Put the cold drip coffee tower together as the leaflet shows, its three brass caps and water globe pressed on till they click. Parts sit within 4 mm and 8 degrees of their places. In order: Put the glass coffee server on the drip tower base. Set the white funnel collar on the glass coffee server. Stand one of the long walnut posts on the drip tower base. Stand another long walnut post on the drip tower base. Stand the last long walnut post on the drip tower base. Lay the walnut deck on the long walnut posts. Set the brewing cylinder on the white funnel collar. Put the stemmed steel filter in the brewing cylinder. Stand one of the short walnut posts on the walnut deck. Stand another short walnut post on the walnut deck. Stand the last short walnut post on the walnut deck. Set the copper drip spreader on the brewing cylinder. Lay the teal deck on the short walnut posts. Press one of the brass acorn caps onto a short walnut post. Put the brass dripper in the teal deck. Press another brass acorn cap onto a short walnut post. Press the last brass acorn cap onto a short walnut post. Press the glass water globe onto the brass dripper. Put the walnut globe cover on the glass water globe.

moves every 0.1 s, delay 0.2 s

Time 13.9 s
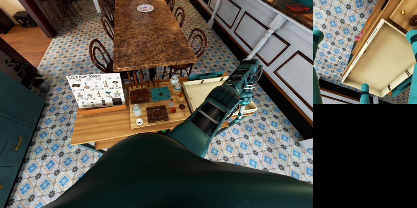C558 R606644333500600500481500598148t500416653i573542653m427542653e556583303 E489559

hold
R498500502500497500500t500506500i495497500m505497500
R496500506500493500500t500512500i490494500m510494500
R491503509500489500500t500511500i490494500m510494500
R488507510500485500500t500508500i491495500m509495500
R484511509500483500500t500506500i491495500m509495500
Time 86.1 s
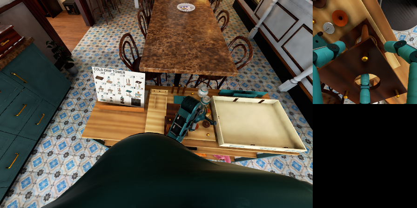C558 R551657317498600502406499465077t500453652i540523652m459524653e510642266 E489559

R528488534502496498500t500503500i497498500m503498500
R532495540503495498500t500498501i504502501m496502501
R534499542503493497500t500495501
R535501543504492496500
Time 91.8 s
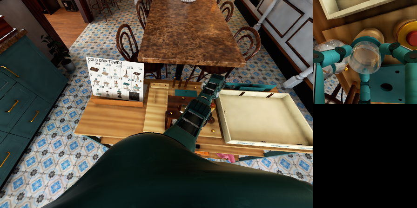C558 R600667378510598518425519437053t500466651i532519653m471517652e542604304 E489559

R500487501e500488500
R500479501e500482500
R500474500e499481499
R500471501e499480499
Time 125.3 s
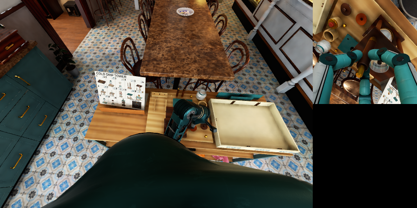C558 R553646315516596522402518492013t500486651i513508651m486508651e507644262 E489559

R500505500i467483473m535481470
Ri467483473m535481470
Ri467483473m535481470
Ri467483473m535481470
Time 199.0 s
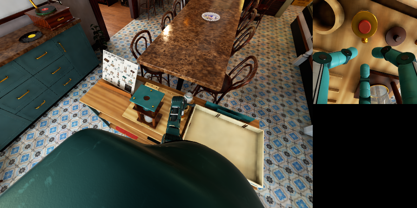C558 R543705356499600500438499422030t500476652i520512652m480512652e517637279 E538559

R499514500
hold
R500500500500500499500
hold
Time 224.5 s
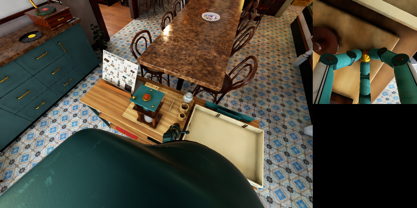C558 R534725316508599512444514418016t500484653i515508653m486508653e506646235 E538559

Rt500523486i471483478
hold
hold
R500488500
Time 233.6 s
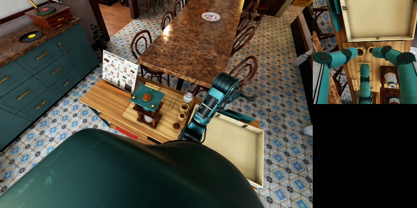C558 R587628331515598510412518457031t500476653i520512653m480512653e538629285 E538559

R524507500499504501500
R512505500499502500500
hold
hold
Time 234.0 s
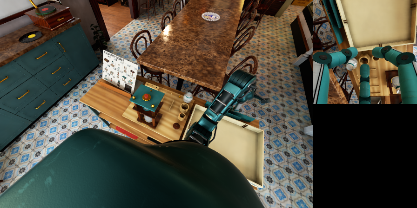C558 R600630330513599505408514464031t500476653i520512653m480512653e546623286 E538559

hold
hold
hold
B498500504
B492500515
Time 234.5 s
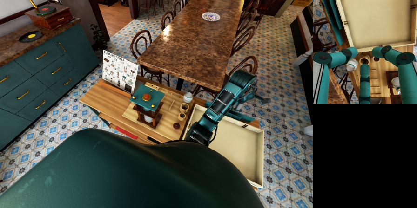C558 R601630330514599505408514465031t500476653i520512653m480512653e546623286 E538559

B484500532
R497499499 B475499548
B469498561
R495497499 B464498569
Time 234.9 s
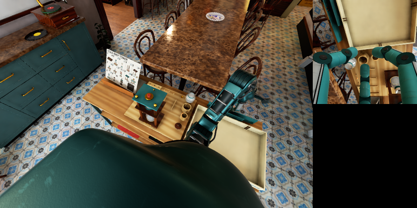C559 R600631330513599504408514465031t500476653i520512653m480512653e545623285 E538559

B462498572
B463498570
R502501499 B467498566
B472498555
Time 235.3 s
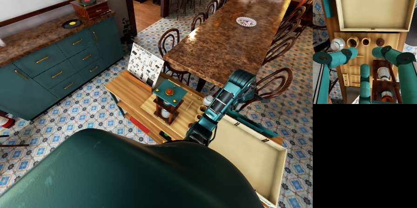C558 R601630330514599505408515465031t500476653i520512653m480512653e547623286 E538559

B479499540
R502501501 B487499523
R503501500 B498500508
B512500500
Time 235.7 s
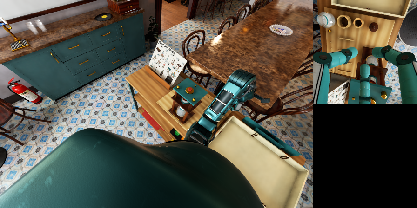C558 R601630331514599505408515465031t500476653i520512653m480512653e547623287 E538559

B529500498
B544500499
B553500500
B556500500
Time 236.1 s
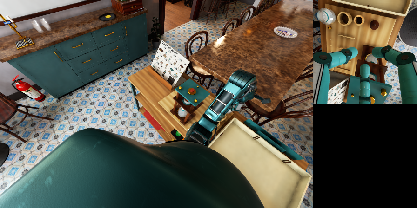C558 R601630331514599505408515465031t500476653i520512653m480512653e548623288 E538559

R502501502 B551500500
B541500499
B525500499
hold
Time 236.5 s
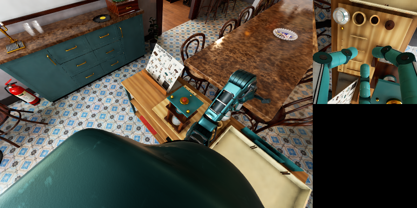C559 R601631330513599504408514465031t500476653i520512653m480512653e545623285 E538559

hold
hold
hold
hold
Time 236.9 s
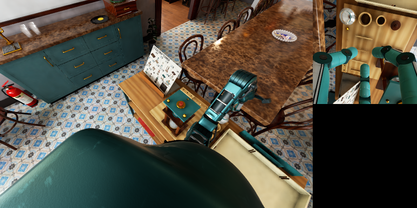C558 R601631330513599504408514465031t500476653i520512653m480512653e546623286 E538559

hold
hold
hold
hold
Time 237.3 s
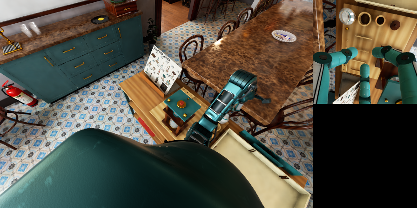C558 R601631330514599505408514465031t500476653i520512653m480512653e546623286 E538559

R499500499
R500503500e500503500
R501508501e500508500
R501513501e500512500
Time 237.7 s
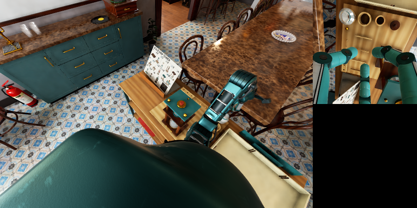C558 R601630330514599505408515465031t500476653i520512653m480512653e547623287 E538559

R500516500e500516500
R499519499e500520500
R499523500e499523499
R500526500e499524498
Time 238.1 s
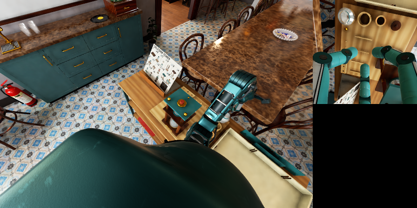C558 R601631330514599505408514465031t500476653i520512653m480512653e546623286 E538559

R501525501e499523499
R501524500e500523499
R500522500e500522500
R499522499e500522500
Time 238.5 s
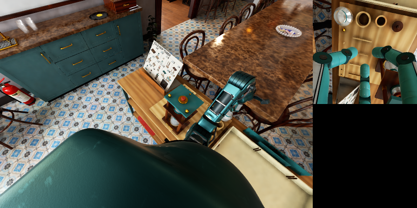C558 R601632330514599505408514465031t500476653i520512653m480512653e546624286 E538559

R499522500e500522500
R500521500e500521500
R500522500e500521500
R500521500e500521500
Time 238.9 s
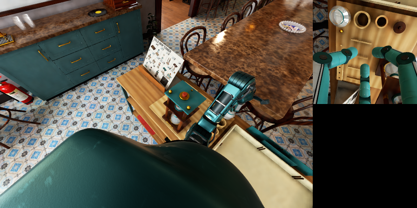C558 R601632330514599505408514465031t500476653i520512653m480512653e546624286 E538559

R500520500e501521500
R500521500e500521500
R500521500e500521500
R500521500e500521500
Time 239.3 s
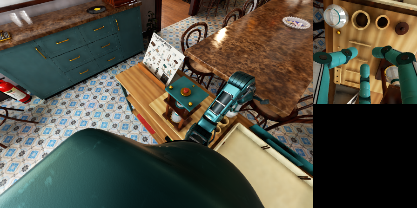C558 R601632330514599505408514465031t500476653i520512653m480512653e546624286 E538559

R500521500e500521500
R500521500e500521500
R500520500e501521500
R500520500e501521501
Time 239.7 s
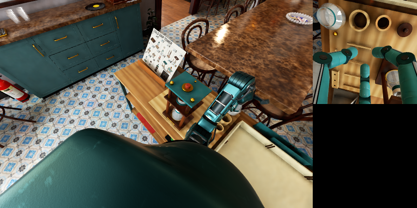C558 R601632330514599505408514465031t500476653i520512653m480512653e546624286 E538559

R500521500e500522500
R500521500e500521500
R500522500e500522499
R500521500e500521500
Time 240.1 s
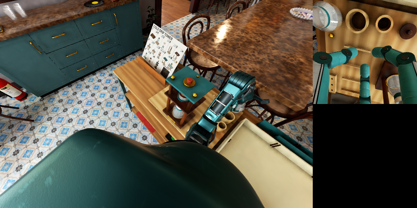C558 R601632330514599505408514465031t500476653i520512653m480512653e546624286 E538559

R500521500e500521500
R500521500e500521500
R500522500e500522500
R500521500e500522500
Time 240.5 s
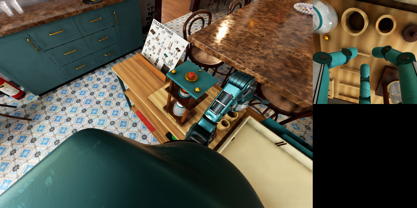C558 R601632330514599505408514465031t500476653i520512653m480512653e546624286 E538559

R500519500e501520501
R500515500e502518502
R500510500e502513502
R500505500e501507501
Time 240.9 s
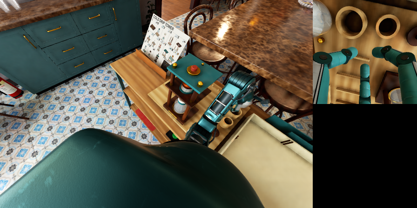C558 R601632330514599505408514465031t500476653i520512653m480512653e546624286 E538559

hold
hold
hold
R506502508
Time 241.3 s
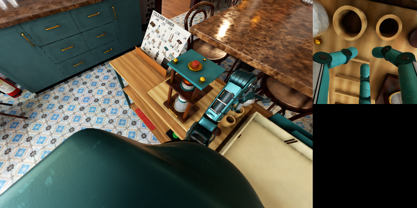C558 R601630330514599505408515465031t500476653i520512653m480512653e546623286 E538559

R513503517500500499500
R519507526501501499500
R523512532501501498500
R527515537501501498500
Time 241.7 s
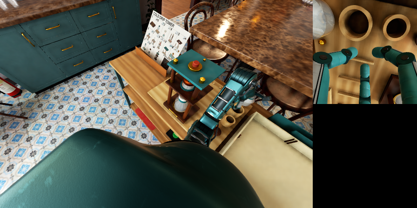C558 R604631335514599504408515465031t500476653i520512653m480512653e547621288 E538559

R528514538501502497500
R525512535502502497500
R522510532502501497500
R521509529502501498500
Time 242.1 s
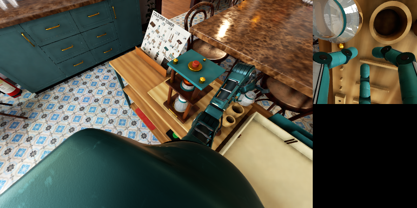C558 R615637349517599504407517467031t500476653i521512653m480512653e551613294 E538559

R519510527502501498500
R515511521
R511511515
R506507508
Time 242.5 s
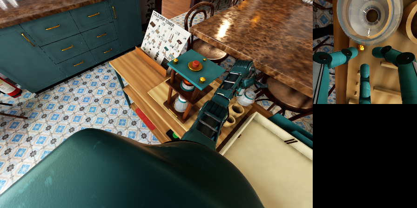C558 R624641361519598506407519469031t500476653i521512653m480512653e555601301 E538559

R502503503501501499500
hold
hold
R500507500
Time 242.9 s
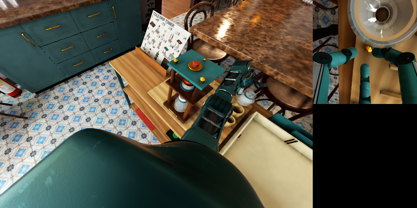C558 R626644364520598506407521470031t500476653i521512653m480512653e557595303 E538559

R500515500500501500500
R500520500
R500519501500501500500
R500516500
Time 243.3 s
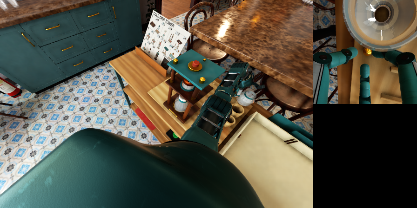C558 R626647364520598506407521471031t500476653i521512653m480512653e557596303 E538559

R500512500
R500507500
hold
hold
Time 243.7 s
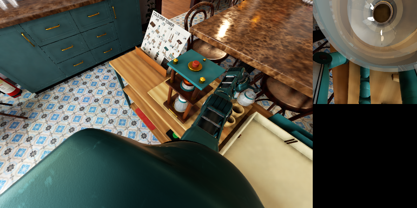C558 R626654364520598506407521471031t500476653i521512653m480512653e557595304 E538559

Rt500504500i497499500m503498500
Rt500509500i493496500m508496500
Rt500505499i496498499m503498499
Rt500508496i489494495m511494495
Rt500516492i479488488m521488488
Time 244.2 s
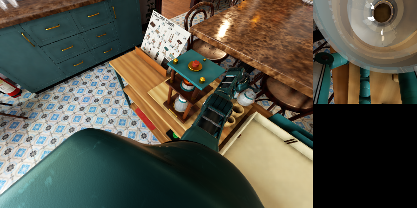C558 R626654364520598506407521471024t500480653i518511653m482510653e557594304 E538559

Rt500524487i471483479m529483479
Rt500524486i471483478m529483478
hold
hold
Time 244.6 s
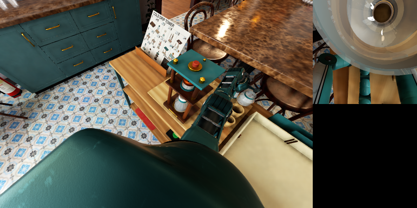C558 R626654364520598506407521471012t500486651i513507651m488507651e557595304 E538559

R500489499
R499477498
R496471492499500501500
R493471486499500502500
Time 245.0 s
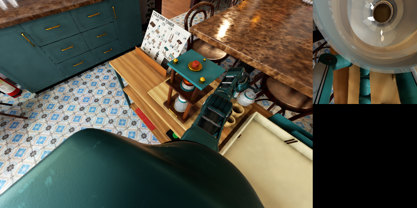C558 R626652364520598506407521471011t500486651i513507651m488507651e557595303 E538559

R490468481499500503500
R489465479499500504500
R489461478498500505500
R490462480498500505500
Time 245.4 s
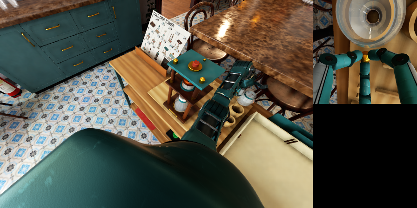C558 R623640359518598506406519471011t500486651i513507651m488507651e556601301 E538559

R491468483
R492478486499500502500
R496489492499500502500
hold
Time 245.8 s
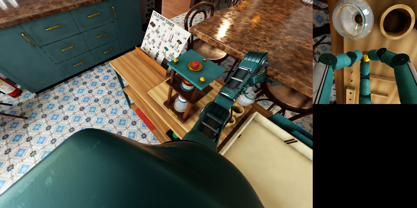C558 R619625351513599504405513471011t500486651i513507651m488507651e557602299 E538559

hold
R500500500
hold
R499497500
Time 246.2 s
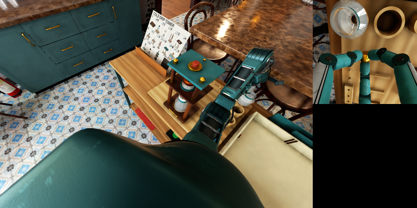C558 R618622349511599504405512470011t500486651i513507651m488507651e557602299 E538559

R500493500e500493500
R500488500e500487500
R500483500e499482500
R500480499e500480500
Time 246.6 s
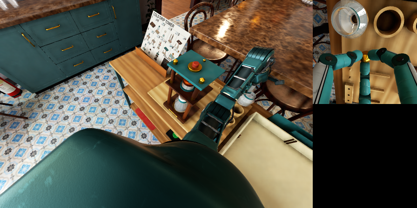C558 R618622349511599504405512470011t500486651i513507651m488507651e557602299 E538559

R500475500e500476501
R500471500e501474502
R500473500e501475502
R500479500e500479500
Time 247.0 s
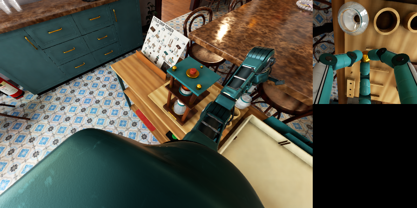C558 R618621349511599504405512471011t500486651i513507651m488507651e558602299 E538559

R500480500e499479500
R500477500e500477500
R500476500e500476501
R500478500e500478500
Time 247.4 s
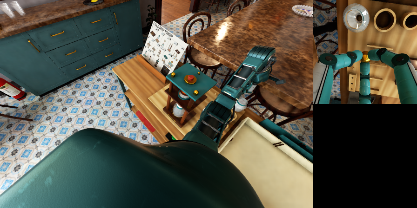C558 R618621349511599504405511470011t500486651i513507651m488507651e558602299 E538559

R500478500e500478500
R500479500e499479500
R500478500e500478500
R500478499e500478500
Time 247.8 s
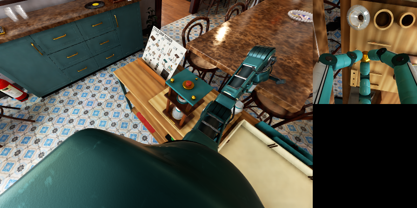C558 R618621349511599504405512470011t500486651i513507651m488507651e558602299 E538559

R499477499e500478500
R499478500e500478500
R500478500e500478501
R500479500e500478501
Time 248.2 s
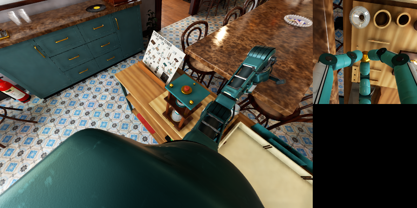C558 R617621349511599504405511471011t500486651i513507651m488507651e558602299 E538559

R500478500e500478500
R500478500e500478500
R500478500e500478500
R500479500e500478500
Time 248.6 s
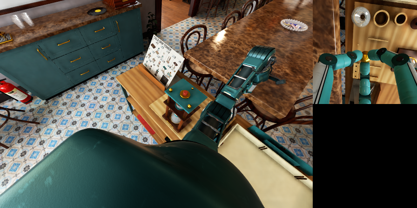C558 R617621349511599504405511471011t500486651i513507651m488507651e558602299 E538559

R500479500e500478500
R500482500e499480500
R500486500e499484499
R500492500e499490499
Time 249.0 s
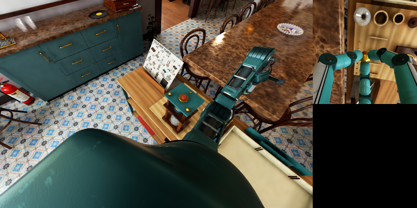C558 R617621349511599504405512470011t500486651i513507651m488507651e558602299 E538559

hold
R500499500
hold
hold
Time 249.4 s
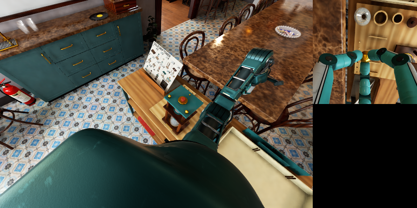C558 R618623349511599504405511470011t500486651i513507651m488507651e557602299 E538559

hold
R490496499500499500500
R479493500500498500500
R467494500500496500500
R458498501499494501500
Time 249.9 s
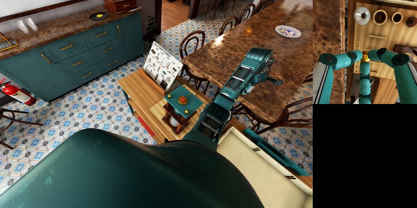C558 R615622349511599504405511470011t500486651i513507651m488507651e557602299 E538559

R453501500499493501500
R450503500499492501500
R449504500499491501500
R449505501499491501500
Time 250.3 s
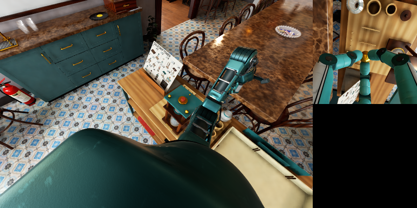C558 R598621349511599504408511462011t500486651i513507651m488507651e549609299 E538559

R449505501499491502500
R449506500499490502500
R449506500499490501500
R451506500499490501500
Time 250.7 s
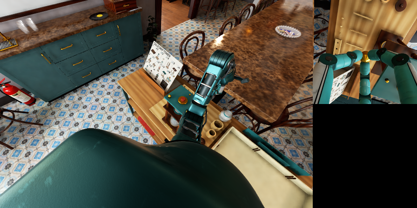C558 R577623349509599505414510450011t500486651i513507651m488507651e538617299 E538559

R455505500499490501500
R461505500499491501500
R469504500500493501500
R478503501500495501500
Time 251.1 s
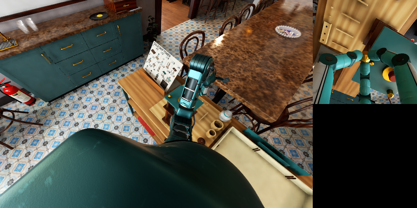C558 R557625349508600505422509438011t500486651i513507651m488507651e528622298 E538559

R488501501
hold
hold
hold
